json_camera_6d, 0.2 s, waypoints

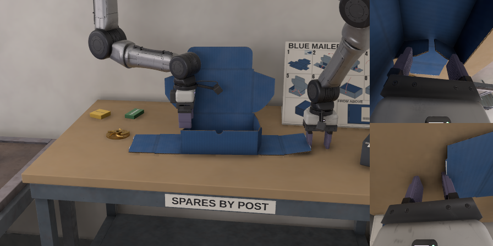R 417 63 1517, 1 93 36, -100 -2 6, 43. L 4 -12 1522, 2 94 35, -8 35 -93, 77. Base. Camera 622, -1 -93 -36
{"right": {"position": [0.417, 0.063, 1.517], "rotation": [-0.066, 0.361, -0.930, -0.998, -0.019, 0.063], "gripper": 0.043}, "left": {"position": [0.004, -0.012, 1.522], "rotation": [0.997, 0.011, -0.082, -0.081, 0.352, -0.933], "gripper": 0.077}, "base": [0.000, 0.000, 0.000]}

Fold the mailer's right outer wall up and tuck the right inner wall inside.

{"right": {"position": [0.411, 0.059, 1.516], "rotation": [-0.066, 0.355, -0.933, -0.989, -0.145, 0.015], "gripper": 0.044}, "left": {"position": [0.002, -0.003, 1.528], "rotation": [0.997, 0.018, -0.079, -0.080, 0.352, -0.933], "gripper": 0.078}, "base": [0.000, 0.000, -0.001]}
